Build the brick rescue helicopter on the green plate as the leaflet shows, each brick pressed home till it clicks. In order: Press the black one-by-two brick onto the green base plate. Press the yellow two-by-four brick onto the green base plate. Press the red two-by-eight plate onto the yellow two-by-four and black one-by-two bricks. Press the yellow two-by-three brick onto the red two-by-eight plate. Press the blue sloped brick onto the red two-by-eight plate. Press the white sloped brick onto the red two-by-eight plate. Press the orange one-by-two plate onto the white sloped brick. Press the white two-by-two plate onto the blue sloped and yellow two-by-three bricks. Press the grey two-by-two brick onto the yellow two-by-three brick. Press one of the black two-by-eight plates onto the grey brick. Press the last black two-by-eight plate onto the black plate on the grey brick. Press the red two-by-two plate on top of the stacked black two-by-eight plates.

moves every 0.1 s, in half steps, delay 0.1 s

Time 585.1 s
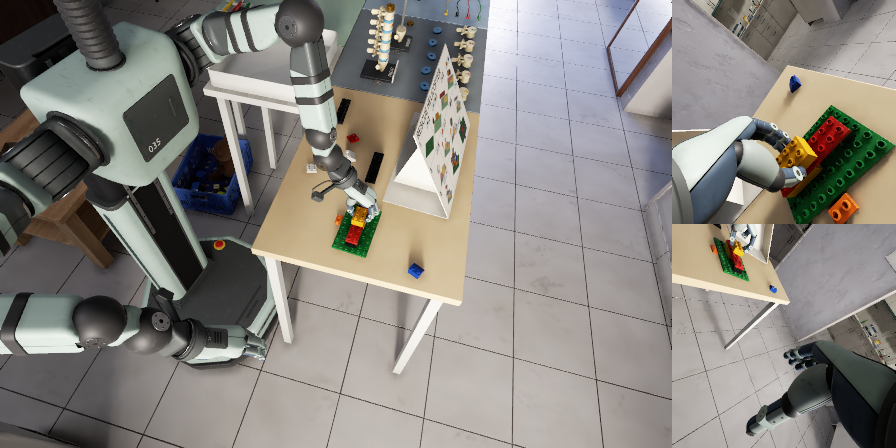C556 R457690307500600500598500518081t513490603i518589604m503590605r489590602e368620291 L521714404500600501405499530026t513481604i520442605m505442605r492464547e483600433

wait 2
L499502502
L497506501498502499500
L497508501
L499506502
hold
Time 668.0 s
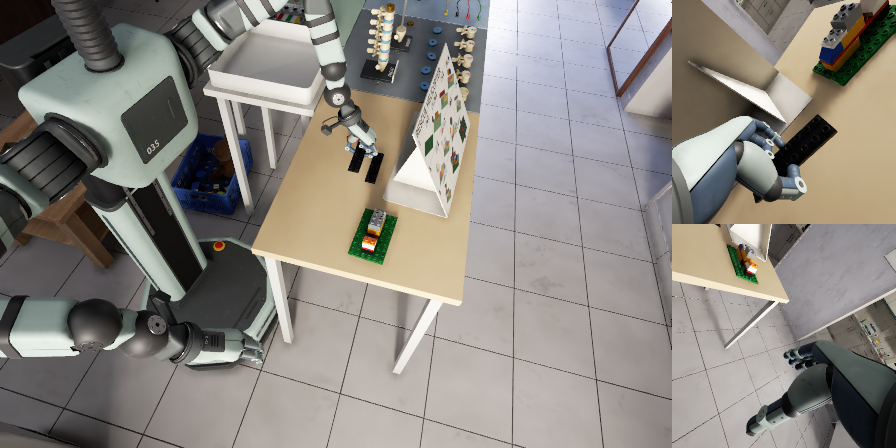C556 R456690305500600500598500518081t513490603i518589604m503590605r489590602e367620290 L522709450490599503404489527017t514482591i514442591m505462553r492465547e484591467

L516480402
L516480402500502500500
L516480402501504498500
L516480402
L516482402
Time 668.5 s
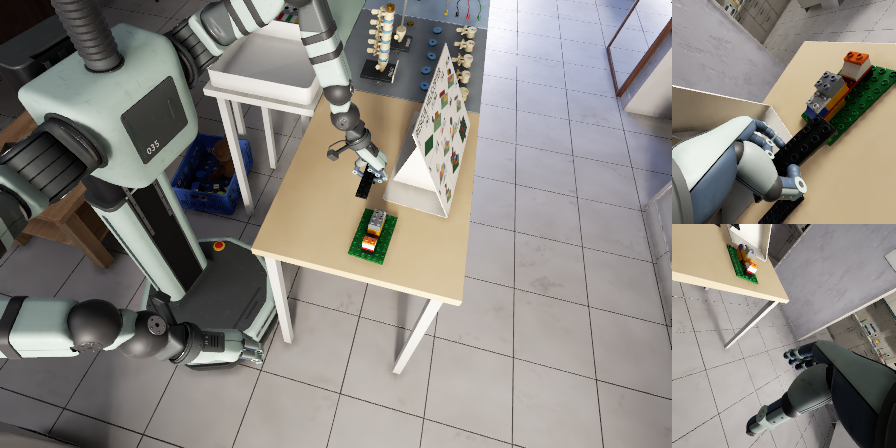C556 R456690305500600500598500518081t513490603i518589604m503590605r489590602e367620290 L527704422490599504405490530017t514482591i514442591m505462553r492465547e482590447

L516482402498502499500
L516490408
L515504416500502500500
L510516436500502500500
L505526468
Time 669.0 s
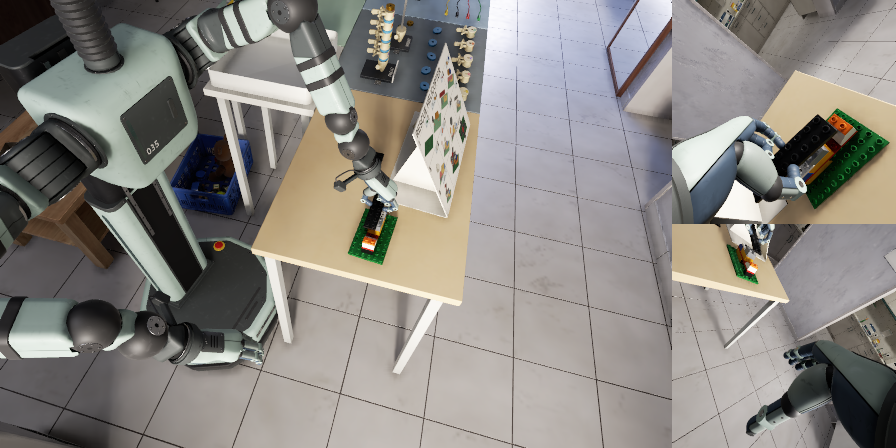C556 R456690305500600500598500518081t513490603i518589604m503590605r489590602e367620290 L531704398490599504406489531017t514482591i514442591m505462553r492465547e481595432

L501524492
hold
hold
hold
hold
